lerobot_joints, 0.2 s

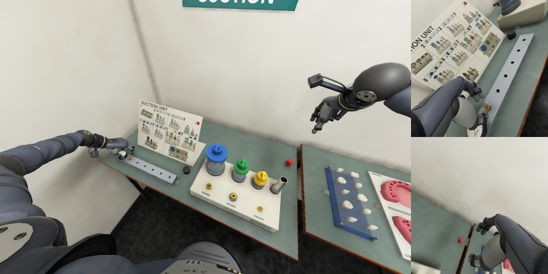R joints 112 60 -102 110 68 -80 72, 560 -299 1151, 0 0 -100, 94 -34 0, 52, tips 15 13 124, 24 80 126, 7 80 125, -10 40 66, -21 39 60. L joints 56 69 -89 54 144 -48 -89, 498 544 832, 0 0 -100, -73 68 0, 30, tips 15 -24 124, 24 -69 125, 6 -69 125, -10 -40 66, -22 -39 59. Torso joints 761. Base. Camera 129 15 1473, 67 13 -73, 19 -98 0
{"right_j1.pos": 112.2, "right_j2.pos": 59.7, "right_j3.pos": -102.4, "right_j4.pos": 110.1, "right_j5.pos": 68.0, "right_j6.pos": -80.1, "right_j7.pos": 71.7, "right_grip.pos": 54, "right_thumb_x.pos": 14.8, "right_thumb_y.pos": 13.1, "right_thumb_z.pos": 124.1, "right_index_x.pos": 24.0, "right_index_y.pos": 80.0, "right_index_z.pos": 125.8, "right_middle_x.pos": 6.6, "right_middle_y.pos": 80.1, "right_middle_z.pos": 124.9, "right_ring_x.pos": -9.7, "right_ring_y.pos": 40.4, "right_ring_z.pos": 66.0, "right_little_x.pos": -21.5, "right_little_y.pos": 38.9, "right_little_z.pos": 59.6, "left_j1.pos": 56.4, "left_j2.pos": 68.9, "left_j3.pos": -88.8, "left_j4.pos": 53.7, "left_j5.pos": 143.7, "left_j6.pos": -48.4, "left_j7.pos": -88.6, "left_grip.pos": 31, "left_thumb_x.pos": 14.8, "left_thumb_y.pos": -24.3, "left_thumb_z.pos": 124.3, "left_index_x.pos": 23.7, "left_index_y.pos": -69.1, "left_index_z.pos": 125.3, "left_middle_x.pos": 5.9, "left_middle_y.pos": -69.1, "left_middle_z.pos": 125.4, "left_ring_x.pos": -9.7, "left_ring_y.pos": -39.7, "left_ring_z.pos": 65.6, "left_little_x.pos": -21.6, "left_little_y.pos": -38.6, "left_little_z.pos": 59.3, "t1.pos": 761.4, "forward.pos": 0.0, "left.pos": 0.0, "turn_left.pos": 0.0}

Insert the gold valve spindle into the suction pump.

{"right_j1.pos": 112.2, "right_j2.pos": 59.6, "right_j3.pos": -102.4, "right_j4.pos": 110.0, "right_j5.pos": 68.0, "right_j6.pos": -80.2, "right_j7.pos": 71.7, "right_grip.pos": 54, "right_thumb_x.pos": 14.5, "right_thumb_y.pos": 13.8, "right_thumb_z.pos": 124.9, "right_index_x.pos": 24.0, "right_index_y.pos": 79.9, "right_index_z.pos": 125.8, "right_middle_x.pos": 6.6, "right_middle_y.pos": 80.3, "right_middle_z.pos": 125.1, "right_ring_x.pos": -9.8, "right_ring_y.pos": 40.5, "right_ring_z.pos": 65.8, "right_little_x.pos": -21.1, "right_little_y.pos": 39.4, "right_little_z.pos": 59.3, "left_j1.pos": 52.5, "left_j2.pos": 66.0, "left_j3.pos": -85.8, "left_j4.pos": 49.4, "left_j5.pos": 144.4, "left_j6.pos": -48.8, "left_j7.pos": -91.1, "left_grip.pos": 30, "left_thumb_x.pos": 14.7, "left_thumb_y.pos": -24.4, "left_thumb_z.pos": 124.3, "left_index_x.pos": 23.7, "left_index_y.pos": -68.5, "left_index_z.pos": 125.2, "left_middle_x.pos": 5.9, "left_middle_y.pos": -68.1, "left_middle_z.pos": 125.4, "left_ring_x.pos": -9.9, "left_ring_y.pos": -39.7, "left_ring_z.pos": 64.9, "left_little_x.pos": -21.2, "left_little_y.pos": -38.6, "left_little_z.pos": 58.7, "t1.pos": 761.2, "forward.pos": -0.1, "left.pos": 0.0, "turn_left.pos": 0.0}
